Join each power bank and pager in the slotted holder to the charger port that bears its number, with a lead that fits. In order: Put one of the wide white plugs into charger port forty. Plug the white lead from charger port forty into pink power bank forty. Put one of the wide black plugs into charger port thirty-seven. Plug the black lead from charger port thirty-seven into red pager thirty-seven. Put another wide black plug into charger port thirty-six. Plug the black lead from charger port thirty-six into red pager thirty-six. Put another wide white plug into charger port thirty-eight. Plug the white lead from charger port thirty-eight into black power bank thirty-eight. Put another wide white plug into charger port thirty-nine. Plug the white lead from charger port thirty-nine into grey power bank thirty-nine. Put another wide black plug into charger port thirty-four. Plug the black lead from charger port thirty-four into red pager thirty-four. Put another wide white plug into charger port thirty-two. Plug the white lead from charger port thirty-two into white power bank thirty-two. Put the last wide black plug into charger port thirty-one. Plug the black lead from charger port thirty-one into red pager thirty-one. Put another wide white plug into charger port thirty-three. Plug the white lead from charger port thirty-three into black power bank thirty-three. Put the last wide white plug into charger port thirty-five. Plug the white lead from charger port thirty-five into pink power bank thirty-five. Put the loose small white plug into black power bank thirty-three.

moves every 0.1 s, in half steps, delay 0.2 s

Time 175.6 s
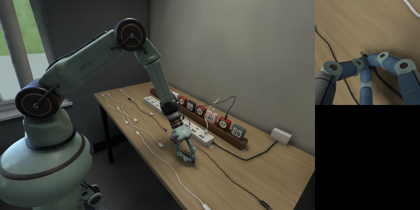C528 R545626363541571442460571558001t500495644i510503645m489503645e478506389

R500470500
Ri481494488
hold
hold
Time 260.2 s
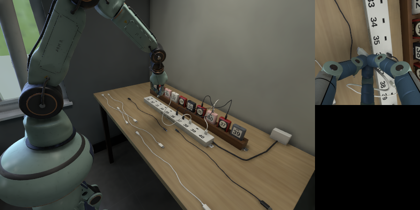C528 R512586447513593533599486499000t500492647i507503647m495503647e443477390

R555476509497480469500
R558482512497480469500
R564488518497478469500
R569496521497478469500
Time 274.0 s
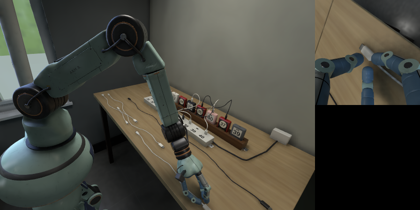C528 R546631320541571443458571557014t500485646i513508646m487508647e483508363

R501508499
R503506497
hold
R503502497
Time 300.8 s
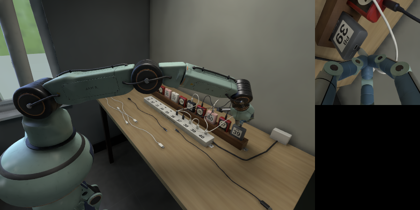C528 R611600398548577542559436549000t500493647i506503647m493503647e495538370

hold
R500500500
R499494499
R494494497
R493496496
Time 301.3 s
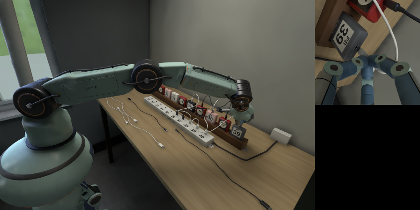C528 R611600398548577542559436549000t500493647i506503647m493503647e495538370

R496496496
hold
R500500500
hold
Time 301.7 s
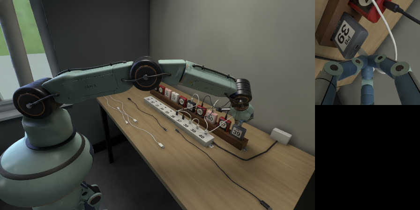C528 R610599397548577542559436549000t500493647i506503647m493503647e495535369

hold
R499500501
R499502501
R499504501
R500506500
R500506500
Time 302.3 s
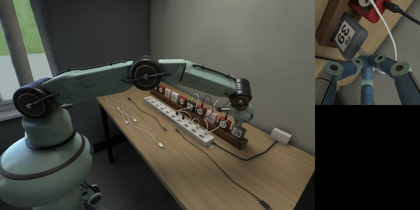C528 R610600398548577542559436549000t500493647i506503647m493503647e494535370

R500506500
hold
hold
hold
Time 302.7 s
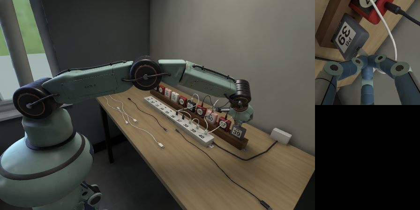C528 R610600398548577542559436549000t500493647i506504647m493504647e494535370

R500506500
R499508499
R499510499
R499514499
R499520499
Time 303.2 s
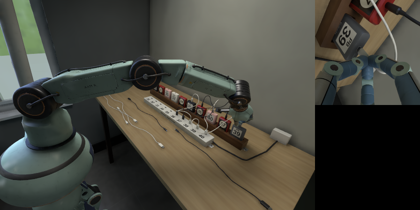C528 R610601398548577542559436549000t500493647i506504647m493504647e494535370

R497522497
R497526497
R500526497
R499528499
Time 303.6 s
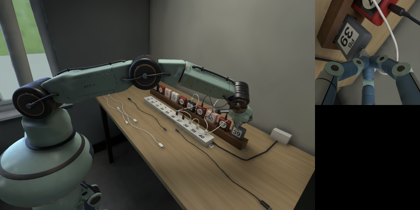C528 R609602397549576542558435549000t500495646i506507648m493506647e494535369

R497530500
R497526506
R496524507
R500524508
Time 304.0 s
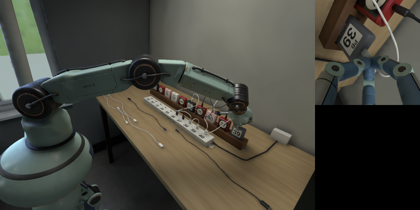C528 R609603396550576542558435549001t500497645i506509648m492507648e494534369

R504522507
R503520503
R501516501
R501506501
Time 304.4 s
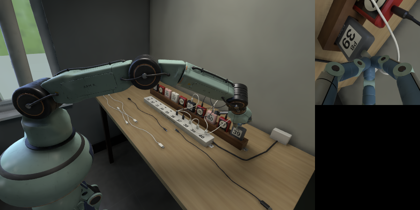C528 R609603397550576542558435549001t500497645i507509648m492508648e494534369

R503500503
R504496504
R503494503
hold
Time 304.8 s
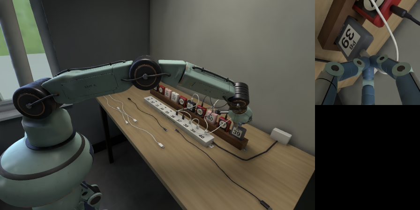C528 R610602397548577542559436549000t500495646i507505648m493505647e494535369

hold
R500500500m509494495
R500504500t500507497i490493494m510494494
Rt500508496i489492493m511493493
Rt500505498i492494495m508494495
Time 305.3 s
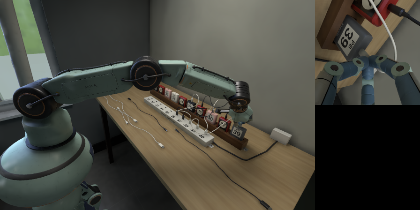C528 R610602398548577542559436549000t500495646i506505647m493505647e495536370

Rm508494495
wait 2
Rt500502498i495496496m504496496
Rt500495499i502499498m498500498
Rt500491500i506502499m494502499
Rt500491501i507503500m495503500
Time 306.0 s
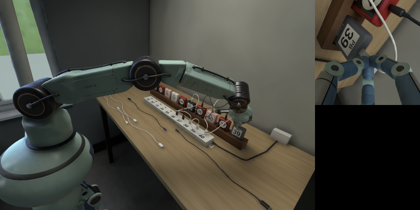C528 R610602398548577542559436549000t500494646i506505647m493505647e495535370

hold
Ri503501500
hold
Rm499500500
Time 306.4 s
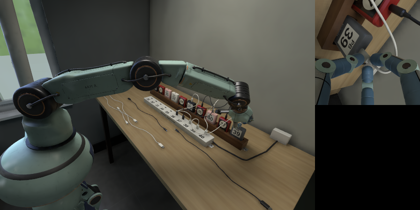C528 R610602397548577542559436549013t500485647i513507647m488507646e495536370

hold
R499500499
R497496497
R496492496
R491486492
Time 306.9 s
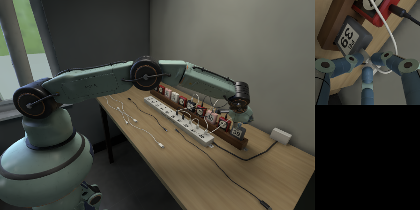C528 R610602397548577542559436549014t500485647i513507646m487507646e495535370

R486478489
R479466482
R472454475500498500500
R463440466487490502500
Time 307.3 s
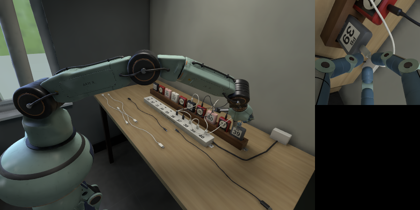C528 R607599395548577542559436549014t500485647i513507646m487507646e493530369

R457432464476482504500
R453432462470478504500
R450440462470478504500
R446450461470478504500
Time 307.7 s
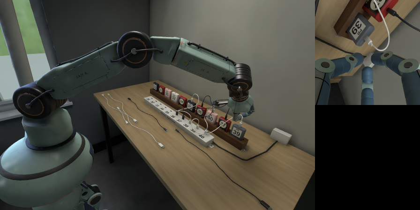C528 R599585388544582537555443561014t500485647i513507646m487507646e487516367

R443462461470478504500
R442470459468476504500
R440476461468476504500
R445486462468478504500
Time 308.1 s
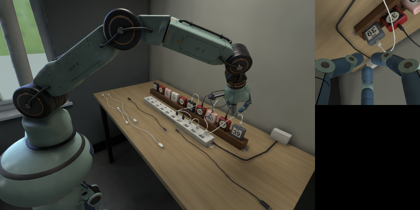C528 R585575378536590523543462582014t500485647i513507646m487507646e478501367

R453494462468478504500
R466502463469478506500
R477508466470478504500
R490516468470478504500
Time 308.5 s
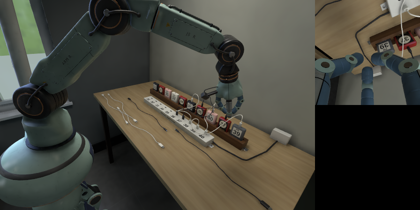C528 R576573371532594510530480593014t500485647i513507646m487507646e472495367

R497520469470478504500
R507526470469478503500
R513532470469478503500
R520536472469478503500
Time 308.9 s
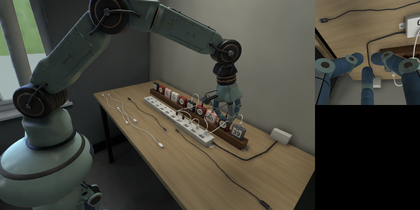C528 R574578362528595491512505599014t500485647i513507646m487507646e472495369

R524538470469478503500
R525538472470478504500
R524538473472478503500
R525538472470478502500
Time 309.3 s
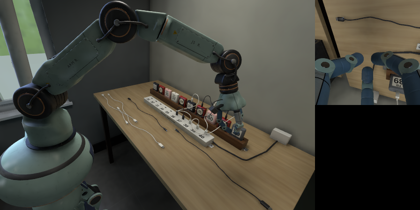C528 R578585356528593477497525597014t500485647i513507646m487507646e476500370

R525538472470478502500
R525542472470478502500
R525544469470478502500
R528550466470480502500
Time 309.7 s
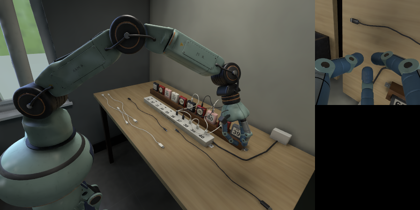C528 R583593349531587462480545587014t500485647i513507646m487507646e482507371

R529556464470480502500
R532570462472480503500
R536582457473480502500
R536588457480484500500
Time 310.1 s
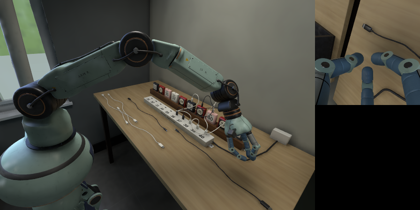C528 R590604341536578449467562571014t500485647i513507646m487507646e487517371

R534584460486488500500
R520554474492494500500
R507520490496498499500
hold
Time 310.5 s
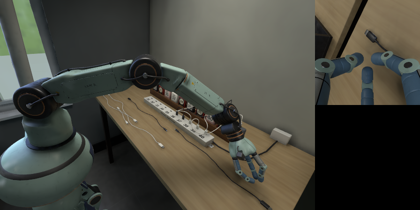C528 R597622333540572443458570558014t500485647i513507646m487507646e494534369

hold
R505528469500504500500
R509552442500508500500
R508548455
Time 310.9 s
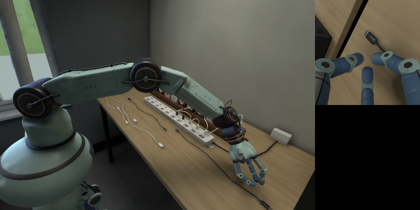C528 R598624330541571442459571558014t500485647i513507646m487507646e496539368

R503526483500502500500
R501514499
R501514499
R503510497
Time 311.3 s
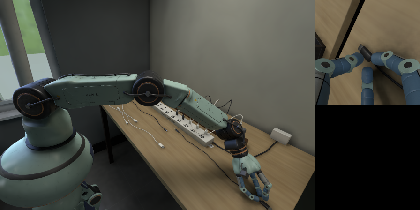C528 R599632324539571441461571559014t500485647i513507646m487507646e497548364

R501506499
R500502497
R501502496
hold
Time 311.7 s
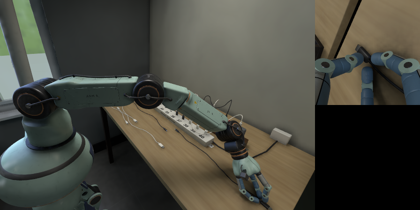C528 R599633324539571441461571559014t500485647i513507646m487507646e497549364

R503502497
R503504497i500501501m500501501
R501506499
R500506497m500502501
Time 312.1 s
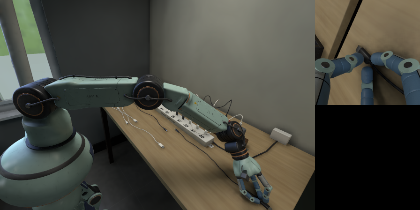C528 R599633323539571441461571559013t500485647i513506646m487506646e497551364

Ri500503501m499503501
R500506497
Rm499504501
Rt500505500i496500501m504500501
R501508499
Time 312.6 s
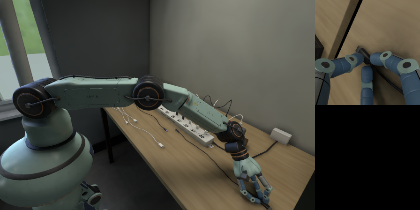C528 R599633323539571441461571559013t500485647i512506646m488506646e497551364

R500510497t500505500i496499501m504499501
R500510497t500505500i495499500m504499500
Rt500505500i495500501m505500501
R500508497t500506499i500503500m501502500
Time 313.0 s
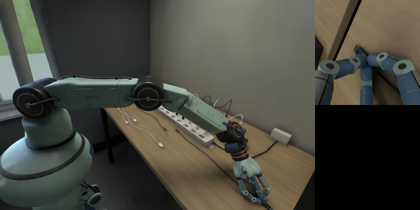C528 R599634323539571441461571559002t500490647i508502646m492502646e497551364

Rt500506497i493499497m507499497
Rt500508496i490497495m510497495
Rt500508496
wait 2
R500502497
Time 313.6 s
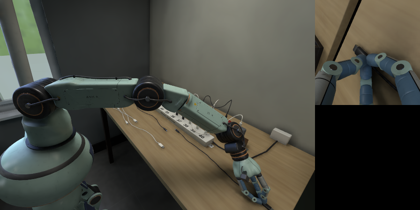C528 R599634323539571441461571559000t500492648i508501647m492501647e497551364

R500494497
R501484499
R500476500
R500466500
R500456500
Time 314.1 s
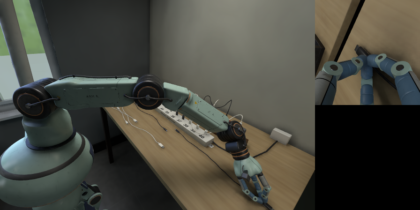C528 R599631322539571441461571559000t500493647i507503647m493503647e497549364

R500452500
R500452500
R500470500
hold
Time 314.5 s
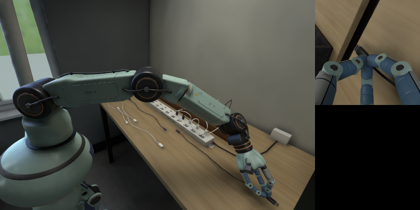C528 R600622323539571441461571559000t500493647i507503647m493503647e496543364

hold
R475490534514506497500
R448478567531512494500
R437470581535514493500
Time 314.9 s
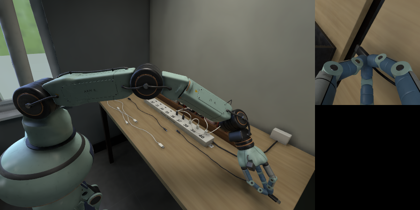C528 R598620325538573443462569562000t500493647i507503647m493503647e495537365

R438474582535516493500
R441476580535516493500
R441476577532516493500
R440476578532518493500
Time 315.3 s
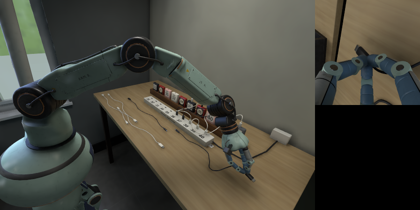C528 R586614341538582457473555579000t500493647i507503647m493503647e489520368

R440476581535520493500
R440476581535520493500
R443478578532520493500
R443480578532520493500
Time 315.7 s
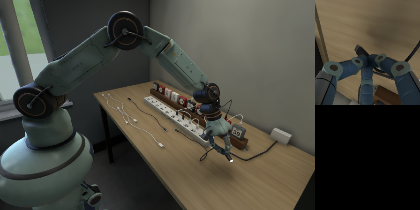C528 R574609358540588473488535593000t500493647i507503647m493503647e480505373

R443484581531520494500
R443486581532522496500
R445490581532522496500
R445490584532522496500
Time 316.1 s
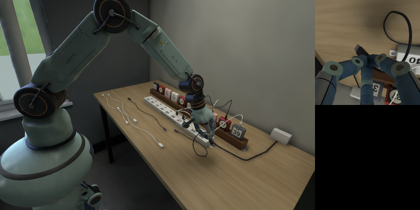C528 R562605376542590487504513599000t500493647i507503647m493503647e470494377

R445492584531520497500
R444492585531520497500
R444492585533522498500
R444490588533522498500
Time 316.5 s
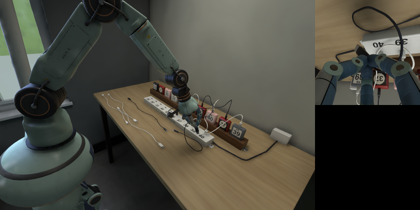C528 R550603394544590501520489597000t500493647i507503647m493503647e462487381

R444490588533520498500
R441492591533520498500
R440492592533522501500
R438492594531522503500
